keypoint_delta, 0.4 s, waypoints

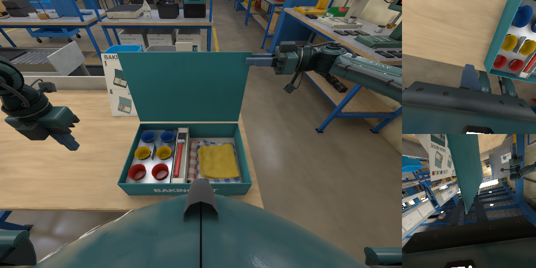R 153 198 482, -97 10 23, -24 -7 -97, 24. L -358 335 251, 1 100 0, 100 -1 1, 0. Base. Head 0 49. Camera 547, 0 75 66, 100 0 0

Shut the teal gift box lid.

R501503474495489488501499496 L500501501500500498500500497 B500500500 E501500
